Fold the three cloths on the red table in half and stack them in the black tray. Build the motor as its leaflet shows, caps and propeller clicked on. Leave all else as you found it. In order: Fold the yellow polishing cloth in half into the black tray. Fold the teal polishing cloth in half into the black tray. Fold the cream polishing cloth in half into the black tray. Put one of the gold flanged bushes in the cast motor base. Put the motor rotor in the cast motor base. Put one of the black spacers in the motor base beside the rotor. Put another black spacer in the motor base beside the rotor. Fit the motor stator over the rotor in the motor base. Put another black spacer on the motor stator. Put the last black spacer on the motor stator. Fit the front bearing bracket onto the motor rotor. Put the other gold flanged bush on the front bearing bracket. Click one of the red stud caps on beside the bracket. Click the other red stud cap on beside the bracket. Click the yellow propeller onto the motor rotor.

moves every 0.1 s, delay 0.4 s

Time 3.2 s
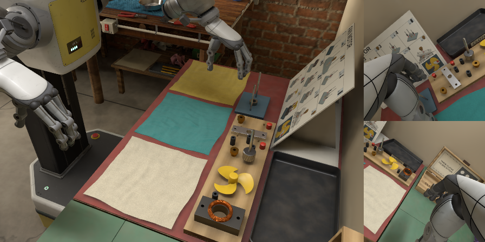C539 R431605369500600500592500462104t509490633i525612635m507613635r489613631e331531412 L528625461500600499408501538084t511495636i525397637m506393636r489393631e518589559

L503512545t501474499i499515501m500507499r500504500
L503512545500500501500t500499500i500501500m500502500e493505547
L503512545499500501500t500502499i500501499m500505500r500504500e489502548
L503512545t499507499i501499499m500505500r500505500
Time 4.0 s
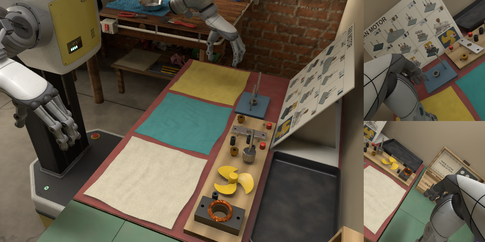C539 R431605369500600500592500462104t509490633i525612635m507613635r489613631e331532411 L531636499499600496408500538073t512492634i525403636m506404635r489404631e515595598

L503512545t501496500i500505500m500505500r500505500
L503512544499500500500t501496500i500505500m500505500r500505500
L503511541t501496500i500505500m500504500r500504500
L502509536t501496500i500505500m500504500r500504500
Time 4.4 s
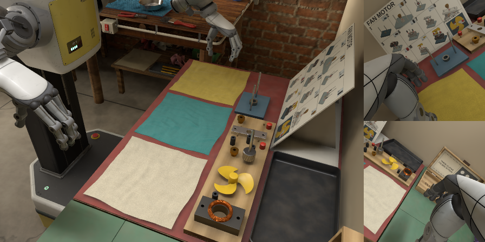C539 R431605369500600500592500462104t509490633i525612635m507613635r489613631e331531411 L532641517498600495408500538063t512488634i525409635m506411635r489410631e507596617

L502507530t501496500i500505500
L501506524500500501500t501496500i500504500m500503500r500503500
L501505517t501490499i499506499m500503499
L501503512t502477495i499513497m500508498r500501500
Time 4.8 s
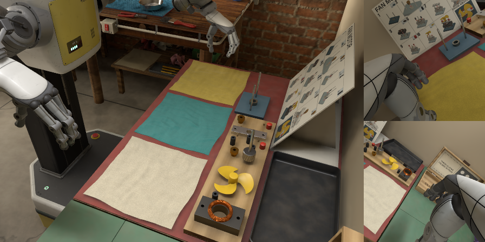C539 R431605369500600500592500462104t509490633i525612635m507613635r489613631e331531411 L533645533498600494408500538054t513484634i525414635m506416635r489415631e496594635

L500501506t500501500i500499500m501500500
Lt499507501i501496501m500498501
hold
hold
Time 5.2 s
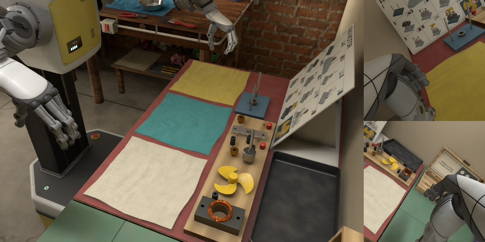C539 R431605369500600500592500462104t509490633i525612635m507613635r489613631e331531411 L534648543497600494408500539043t514479634i525420635m506419635r489419631e488591642

Li500499500
hold
L499499501
hold
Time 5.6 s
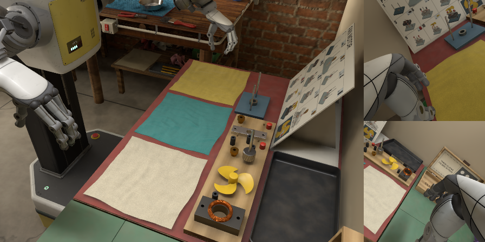C539 R431605369500600500592500462104t509490633i525612635m507613635r489613631e331531411 L534649544497600494408500539043t514479634i525420635m506420635r489419631e487590643

hold
R500499501
R503500501500500498500
R508501502501499496500
R514502504502498493500
R521502506503497489500
R528502508504496486500
R534502509505496484500e502525474
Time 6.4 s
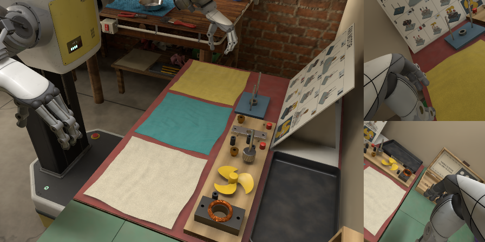C539 R432605369501600500592499462104t509490633i525612635m507613635r489613631e331532411 L534649544497600494408500539043t514479634i525419635m506420635r489419631e487590643

R539501511506497482500e506528471 Le500497500
R544499514507498480500e508533468
R548496517508498478500e512538464
R551495520509499478500
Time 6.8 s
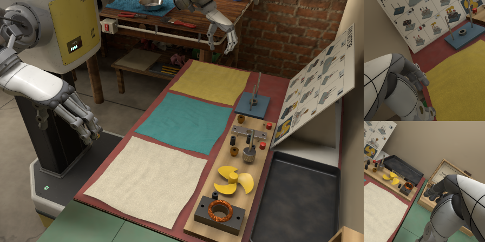C539 R443606372517598506593486466104t509490633i525612635m507613635r489613631e330538404 L534649544497600494408500539043t514479634i525419635m506420635r489419631e487590643

R554494523509500478500
R556494527510501480500 L499500501499500500500
R557494532511502482500
R556497536512504485500
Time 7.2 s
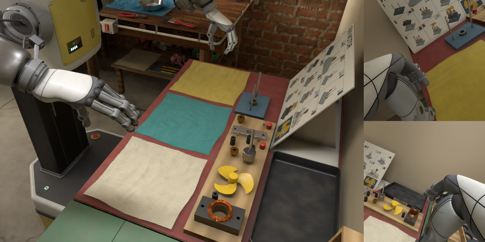C539 R463605378543589517587464466104t509490633i525612635m507613635r489613631e334551391 L534648544497600494408500539043t514479634i525419635m506420635r489419631e487589643

R556498543511504488500e560543473
R553502549510504492500
R550506556509503496500
R547511561509503501500
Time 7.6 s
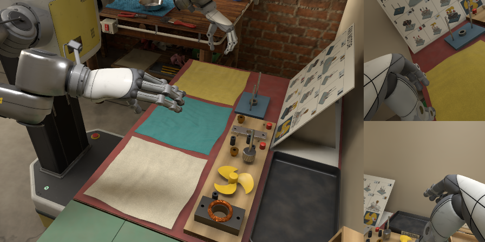C539 R486602390565571528575449458104t509490633i525612635m507613635r489613631e346569377 L534649544497600493408500539043t514479634i525419635m506420635r489419631e486589644

R543516564507502505500
R539522566505501510500
R534528568503500513500
R529531569501500516500
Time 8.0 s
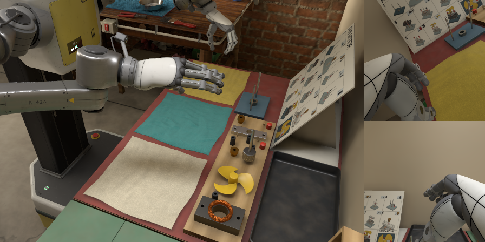C539 R506603407572561534568448448104t509490633i525612635m507613635r489613631e372584368 L534649544497600493408500539043t514479634i525419635m506420635r489419631e486589644

R522534569499499518500
R514535568496498519500
R506535566493497519500
R499532563491496518500
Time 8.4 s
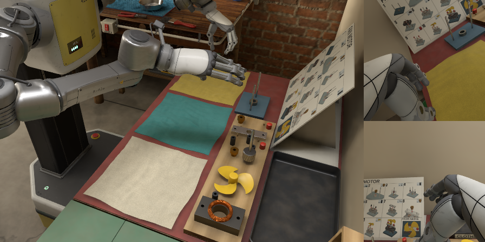C539 R522612434564566538573462443104t509490633i525612635m506613635r489613631e405593371 L534649544497600493408500539043t514479634i525419635m506420635r489419631e486589644

R492530558489496517500
R488528552488496516500
R485524545488495514500
R483520538488495512500
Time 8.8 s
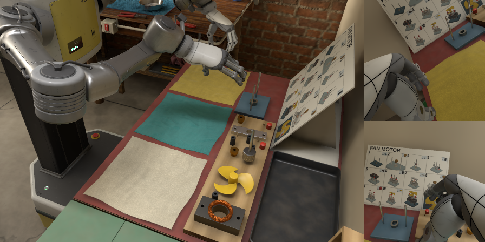C539 R529628462544583536582480447104t509490633i525612635m506613635r489613631e434594385 L534649545497600493408500539043t514479634i525419635m506420635r489419631e486589644

R483517531489496510500
R484514525490496509500
R486511519491497507500
R489507514493497505500
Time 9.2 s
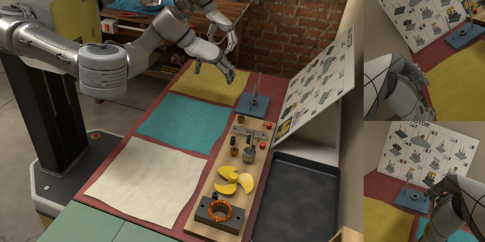C539 R523642486519596522589492455104t509490633i525612635m506613635r489613631e453592402 L534649545497600493408500539043t514479634i525419635m506420635r489419631e486589644

R492504509496498503500
R495501504
hold
R499499500500500500500
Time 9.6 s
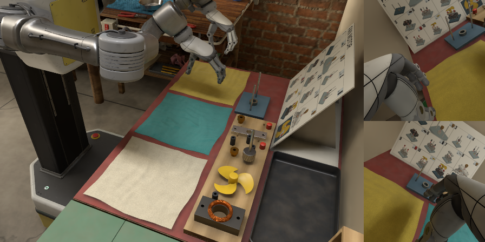C539 R517647494508599509591496460104t509490633i525612635m506613635r489613631e461590415 L534649545497600493408500539043t514479634i525419635m506420635r489419631e486589644

hold
hold
hold
hold
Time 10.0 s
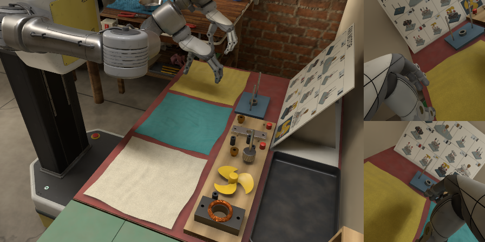C539 R515649497505600506592497462104t509490633i525612635m506613635r489613631e463589418 L534649545497600493408500539043t514479634i525419635m506420635r489419631e486589644

R498498498
hold
hold
R498499500
hold
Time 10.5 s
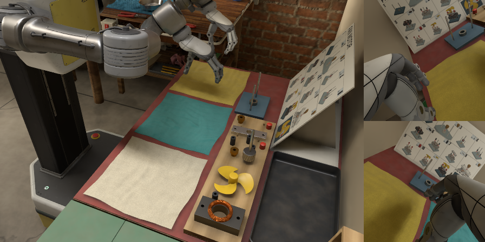C539 R515649497505600506592497461104t509490633i525612635m506613635r489613631e463589418 L534649545497600493408500539043t514479634i525419635m506420635r489419631e486589644

Rt500501500i500499500m500499500r500499500
R499500500t500505501i500497501m500498500
R499501500t500501500i500499500m500499500 L499500499
R499503500t500502500i500497500m500497500r500497500 L499502499
R499504500t500512502i500493501m500497500r500493500 L499504499
R499506500t500502500i500504499m500499500r500499500 L499506498500500499500
